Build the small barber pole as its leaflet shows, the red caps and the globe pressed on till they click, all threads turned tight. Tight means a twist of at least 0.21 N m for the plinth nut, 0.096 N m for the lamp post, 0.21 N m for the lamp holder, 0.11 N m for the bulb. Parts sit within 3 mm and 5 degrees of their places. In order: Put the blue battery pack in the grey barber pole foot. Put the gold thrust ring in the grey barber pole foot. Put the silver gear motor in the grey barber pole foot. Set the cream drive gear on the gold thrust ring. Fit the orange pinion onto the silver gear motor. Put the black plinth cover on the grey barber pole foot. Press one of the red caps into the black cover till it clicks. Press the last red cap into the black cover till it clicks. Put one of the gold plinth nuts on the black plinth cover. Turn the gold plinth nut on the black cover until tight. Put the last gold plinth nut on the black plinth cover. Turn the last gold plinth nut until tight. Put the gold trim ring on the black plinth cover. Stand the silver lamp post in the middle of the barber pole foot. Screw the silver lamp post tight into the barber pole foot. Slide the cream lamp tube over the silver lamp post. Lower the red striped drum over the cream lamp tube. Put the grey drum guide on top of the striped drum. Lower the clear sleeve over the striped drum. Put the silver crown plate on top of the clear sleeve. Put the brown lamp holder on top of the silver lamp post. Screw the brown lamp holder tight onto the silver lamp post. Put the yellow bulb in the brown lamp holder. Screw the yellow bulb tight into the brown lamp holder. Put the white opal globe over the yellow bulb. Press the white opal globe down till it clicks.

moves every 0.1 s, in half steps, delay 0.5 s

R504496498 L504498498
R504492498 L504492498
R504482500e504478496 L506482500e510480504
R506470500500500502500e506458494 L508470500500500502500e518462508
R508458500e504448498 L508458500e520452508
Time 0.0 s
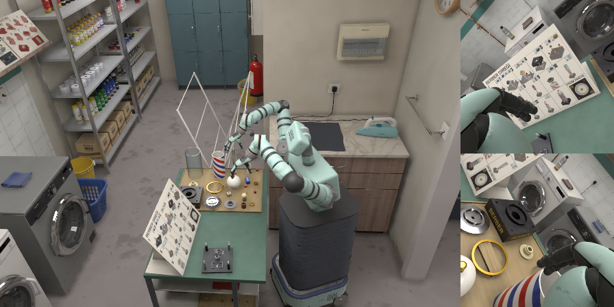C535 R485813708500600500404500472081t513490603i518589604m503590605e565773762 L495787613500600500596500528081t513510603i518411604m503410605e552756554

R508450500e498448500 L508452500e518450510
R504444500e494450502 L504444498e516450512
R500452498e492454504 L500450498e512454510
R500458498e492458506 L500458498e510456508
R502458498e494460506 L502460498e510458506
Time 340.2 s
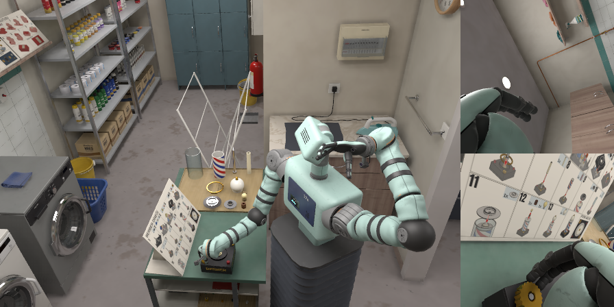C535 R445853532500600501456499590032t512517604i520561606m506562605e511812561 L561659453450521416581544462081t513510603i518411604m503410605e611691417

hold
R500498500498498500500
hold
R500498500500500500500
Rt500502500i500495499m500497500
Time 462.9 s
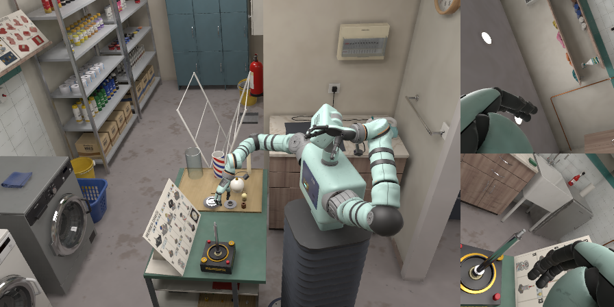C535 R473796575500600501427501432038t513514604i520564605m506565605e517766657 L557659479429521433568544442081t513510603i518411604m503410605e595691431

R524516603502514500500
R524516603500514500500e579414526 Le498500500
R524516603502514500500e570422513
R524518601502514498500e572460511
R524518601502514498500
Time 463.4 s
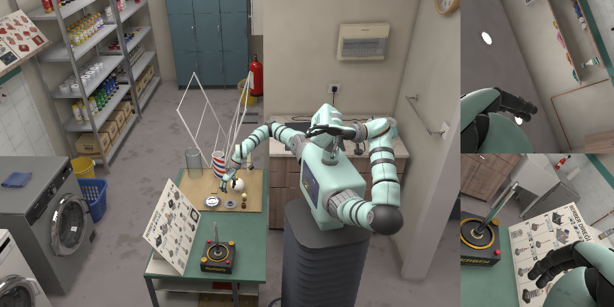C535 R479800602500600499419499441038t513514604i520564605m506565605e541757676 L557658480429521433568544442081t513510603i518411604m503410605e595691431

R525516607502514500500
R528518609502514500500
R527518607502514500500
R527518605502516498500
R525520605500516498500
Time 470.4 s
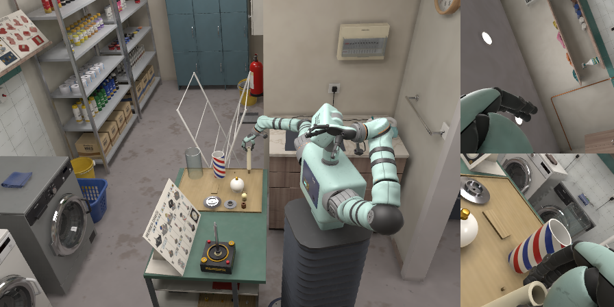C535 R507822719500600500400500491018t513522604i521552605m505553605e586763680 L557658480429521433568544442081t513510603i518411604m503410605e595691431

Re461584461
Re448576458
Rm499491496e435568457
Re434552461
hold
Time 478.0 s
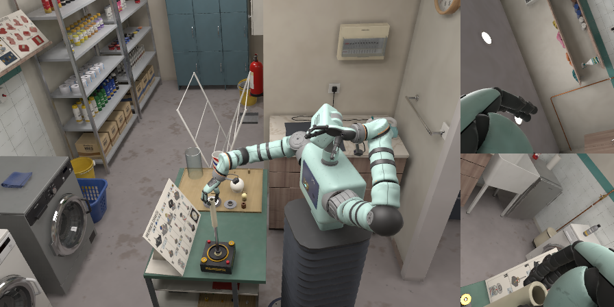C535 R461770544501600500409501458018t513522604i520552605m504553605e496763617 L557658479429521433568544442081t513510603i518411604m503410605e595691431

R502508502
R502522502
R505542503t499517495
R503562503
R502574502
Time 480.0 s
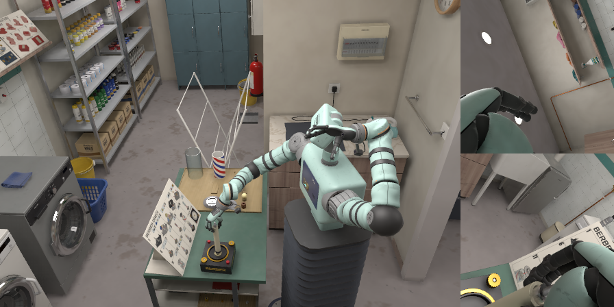C535 R461812544501600500409501458018t511522604i520552605m506553605e509788621 L557658479429521433568544442081t513510603i518411604m503410605e595691431

Rt500499500i500501500m500501500
Rt499499500i500501500m500502500
R502498502t499498500i500502500m500502500
Rt500498500i500503500m500502500
Rt500495500i500508500m500506500
Rt501495500i500508500m500507500
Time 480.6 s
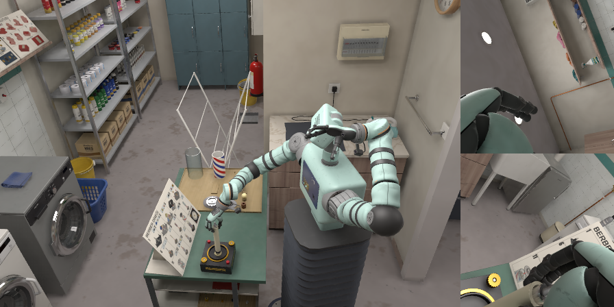C535 R461812544501600500409501458019t512521604i520552605m506554605e509788621 L557658479429521433568544442081t513510603i518411604m503410605e595691431

Rt501498500
hold
hold
hold
hold
hold
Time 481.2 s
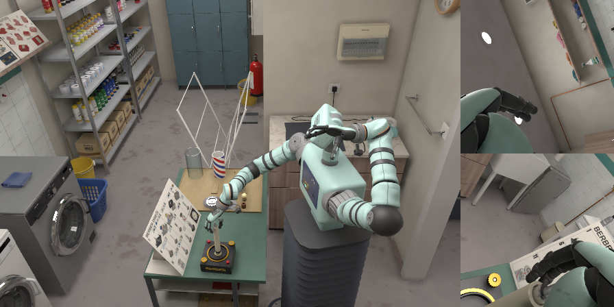C535 R462813544501600500409501458033t512515604i520561605m506561605e509788621 L557658479429521433568544442081t513510603i518411604m503410605e595691431

R500496502
R502486502
R502474502
R500460502
R500450502
R502456502
R502468502e495494495
R502482502
hold
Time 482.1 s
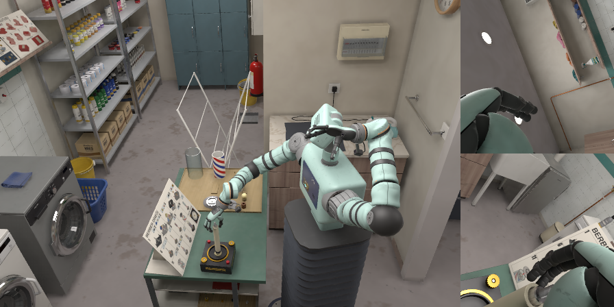C535 R462810544501600500409501458034t512516604i520562605m506563605e508787621 L557658479429521433568544442081t513510603i518411604m503410605e595691431

hold
hold
Rt500499500i500503500
Rt500488501i500515499m500508500
Rt500470498i499532494m499524498
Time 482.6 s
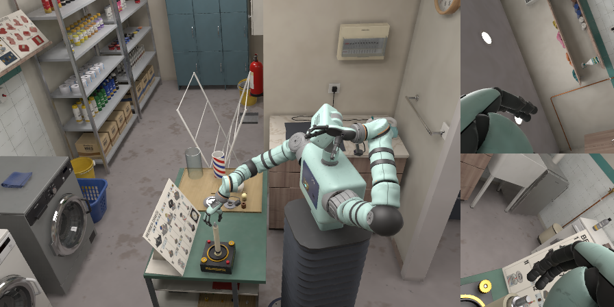C535 R462801544501600500409501458034t512516604i520562605m506563605e506784620 L557658479429521433568544442081t513510603i518411604m503410605e595691431

Rt499461491i498541487m498539491
Rt499464485i497533486m498538488
Rt501478486i498520488m498524489
Rt501489490i499508494m499513491
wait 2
R501498516t500504504i500495505m500494506
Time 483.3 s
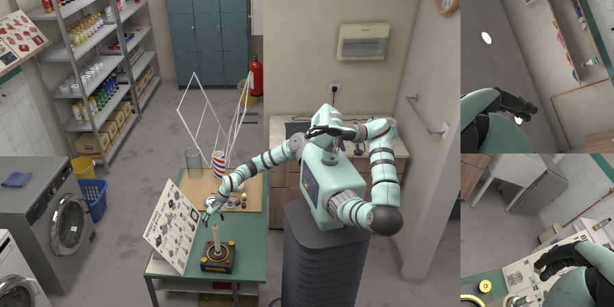C535 R462801544501600500409501458081t512491604i520590601m505584604e506784620 L557658479429521433568544442081t513510603i518411604m503410605e595691431

R501500533500504500500t500510508i500489508m500489509
R501504559498508500500t500511509i500488509m500489509
R500506586500512502500t500509506i500487509m500488508
R500508602500514500500i500490506m500495503
R499508609500516500500t500504502i500494503m500494503
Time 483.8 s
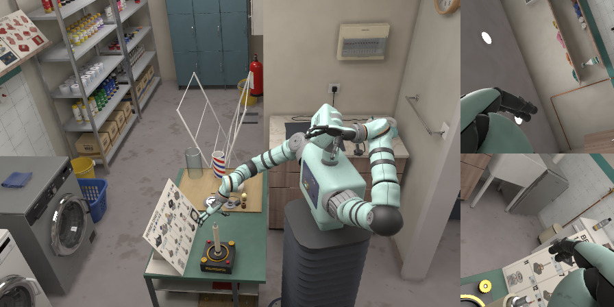C535 R462801544501600500409501458081t513469589i518610590m503610591e506784620 L557658479429521433568544442081t513510603i518411604m503410605e595691431

R499508611502516500500t500505503i500496502m500496502
R499508611502516500500t500506503
R499508611500516500500t500501500i500496502
R499508609500516500500t500495497i500499500e555492566
R499510609502516500500t500501501
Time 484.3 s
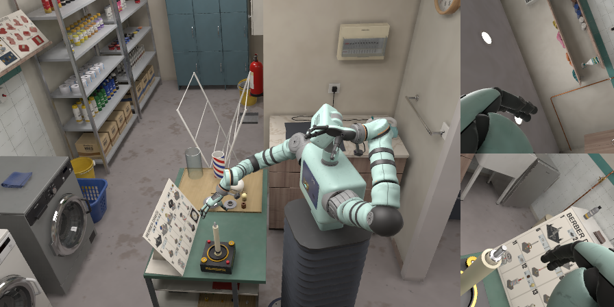C535 R461803562501600499406500466081t513481598i518595601m503596602e512785634 L557659479429521433568544442081t513510603i518411604m503410605e595691431

R499510611502518500500t500506502i500498501m500498500
R499508611502518500500t500501500i500501500m500500501
R499508609502516500500t500502501m500500501
R499508609502516500500m500501500
R499510609500516500500e552484532
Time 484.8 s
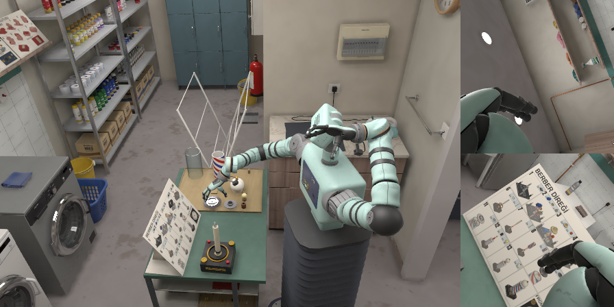C535 R461806593500600499402500481081t513485600i518590604m503592604e526783655 L557658479429521433568544442081t513510603i518411604m503410605e595691431

R499510609500516502500e551488526
R499508609502516502500e542484522
R499508607502516500500e535484519
R499508607502518500500e528486514
R499510609502518500500e525490511
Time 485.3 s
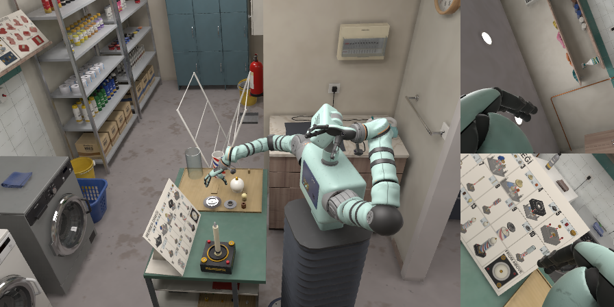C535 R460809623501600500400501496081t513486602i518589604m503592605e541777669 L557658479429521433568544442081t513510603i518411604m503410605e595691431

R497508609502516500500
R497508609502516502500
R499508607502516502500
R499508607502516500500
R499508607500516500500
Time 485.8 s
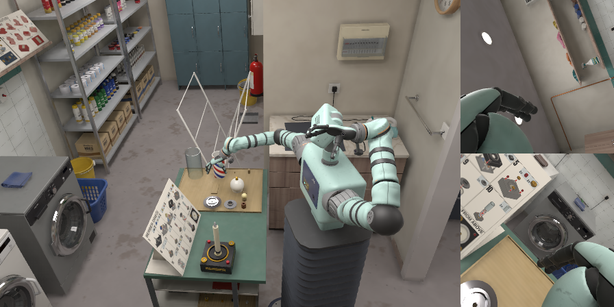C535 R460812653501600499401501512081t513488602i518589604m503592604e552773675 L557658479429521433568544442081t513510603i518411604m503410605e595691431

R499508607502516502500
R498508605502518502500
R497508599502516500500
R496508587502514500500
R498512556502510500500
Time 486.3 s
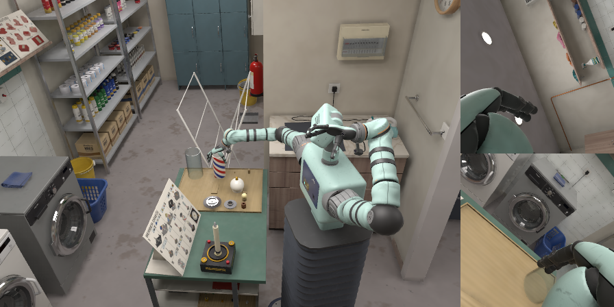C535 R459815684501600499404501526081t513488602i518589604m503592604e555771677 L557658480429521433568544442081t513510603i518411604m503410605e595691431

R497514525
R497506507
hold
hold
hold
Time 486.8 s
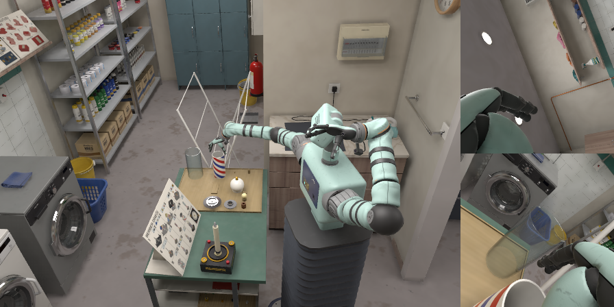C535 R459818713500600499408501540081t513488602i518590604m503592604e547770674 L557658480429521433568544442081t513510603i518411604m503410605e595691431

hold
hold
R499496496
R499496494
hold
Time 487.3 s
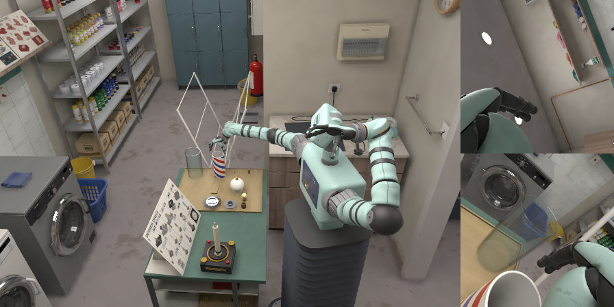C535 R459821716500600500409501542081t513488602i518590604m503592604e544770673 L557658480429521433568544442081t513510603i518411604m503410605e595691431

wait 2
R502504500502502502500
R502516500
R502524500
R500530498
R500526498
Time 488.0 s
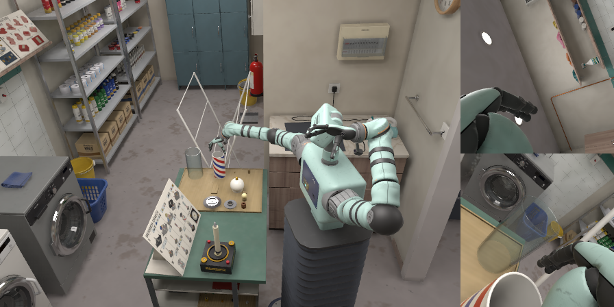C535 R458821716500600500409501542081t513488602i518590604m503592604e544771673 L557658480429521433568544442081t513510603i518411604m503410605e595691431

R502518498
R502508498
hold
hold
hold
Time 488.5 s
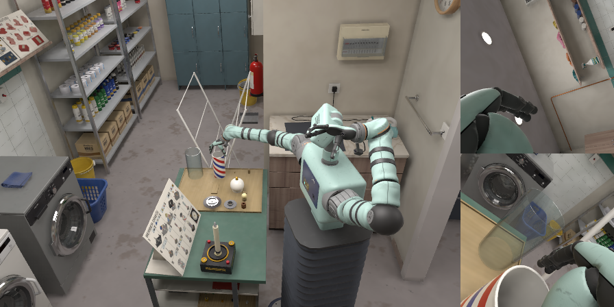C535 R458826716500600500410500543081t513488602i518590604m503592604e543773672 L557658480429521433568544442081t513510603i518411604m503410605e595691431

hold
Rt500505502i500495501m500495501
hold
Ri500494501
Rt500499500i500500499m500495501
Ri500504499m500495500
Rm500495500
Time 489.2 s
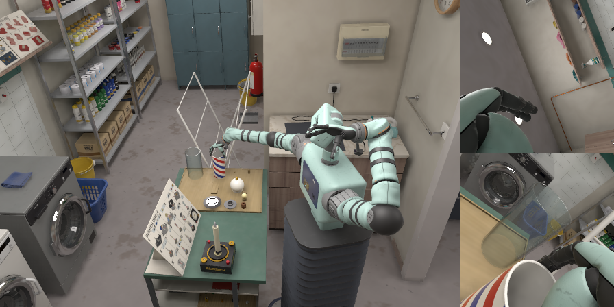C535 R458829716500600501410500543081t513488602i518590604m503592604e542774671 L557658480429521433568544442081t513510603i518411604m503410605e595691431

Rm500496500
Rm500495500
Rm500495500
Rm500495500
Rm500495500
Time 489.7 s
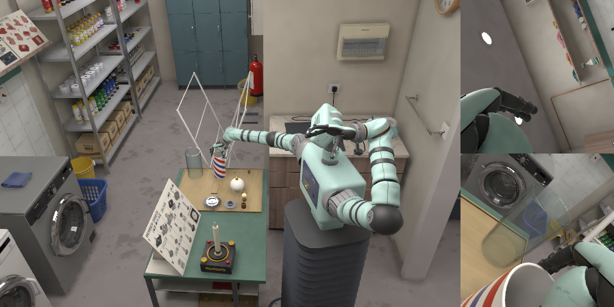C535 R458829716500600501410500543081t513489603i518583606m504585605e542774671 L557658480429521433568544442081t513510603i518411604m503410605e595691431

Rm500499500
Rt500508502i500495501m500498500
Rt500516504i500491503m500496500
Rt500521504i500488503m500494500
Rt500517503m500492499
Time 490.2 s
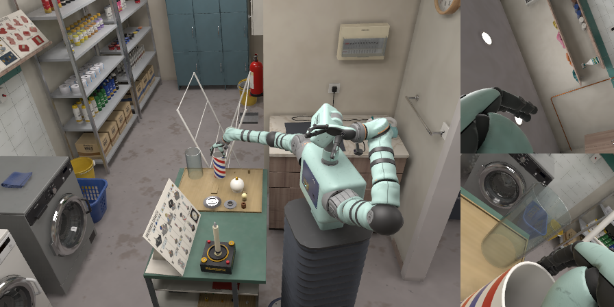C535 R458829716500600501410500543081t513489603i518587605m504578605e542774671 L557658480429521433568544442081t513510603i518411604m503410605e595691431

R501492496t500518503i500489501m500487499
R501482494i499488501
R501470475500496500500
R502462442500492500500t500519503i499493501
R503458418500488500500
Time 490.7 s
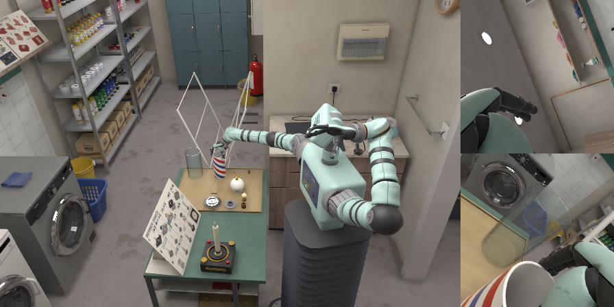C535 R458829716500600501410500543073t513494605i518581607m503579606e542774671 L557658480429521433568544442081t513510603i518411604m503410605e595691431

R503454403498486500500
R504454397498486500500
R502452397498486500500e521490510
R500454398498484498500
R500454398498484498500t498518503i500491501
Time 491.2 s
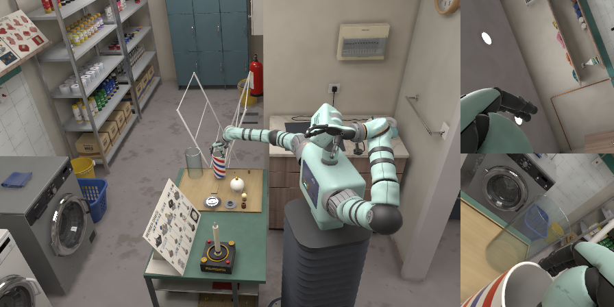C535 R458824710500600501408500540072t513493604i518579607m503578606e547773673 L557658480429521432568544442081t513510603i518411604m503410605e595691431

R502452397498486498500
R502452397498486498500
R502452397498484500500
R502452397498484500500
R502454397500486498500e468488495
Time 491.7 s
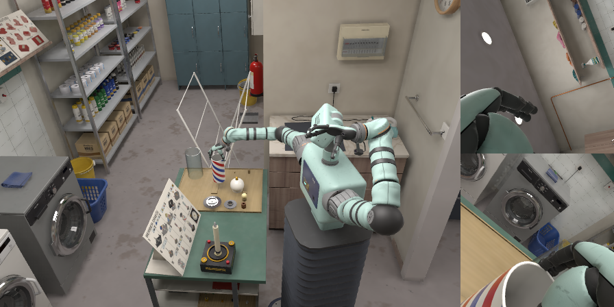C535 R459813684499600501404499528072t513494605i517580607m503578606e555770677 L557658480429521432568544442081t513510603i518411604m503410605e595691431

R500454398500486498500
R500452396498484500500
R502452397498484500500
R502452397498486500500
R502452397498486500500
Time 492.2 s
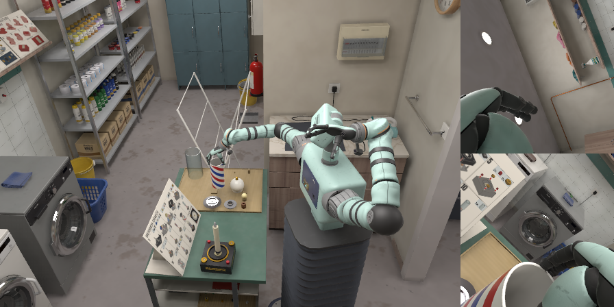C535 R460801656500600501401499514073t512493604i518579607m503578606e552764678 L557658480429521432568544442081t513510603i518411604m503410605e595691431

R503452399498484498500e433498465
R501452400498484498500
R500452398498486500500
R503452399500486500500t500518503i499492501m501488499
R505454399500486500500
